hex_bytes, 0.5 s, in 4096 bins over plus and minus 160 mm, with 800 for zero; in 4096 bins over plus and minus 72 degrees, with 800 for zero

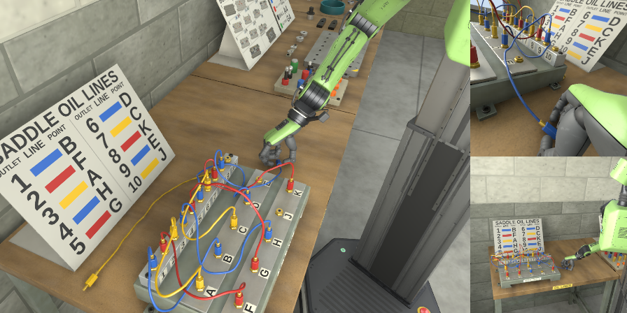R 142 705 775, 5 95 -32, -98 0 -17, 14, tips 17 26 106, 17 68 107, 6 43 74, -10 40 66. Base. Camera 706, 2 65 76, 100 -3 0

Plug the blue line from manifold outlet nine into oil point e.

800800800800800800F2480584B7FD80B792803800800800800800800800800800
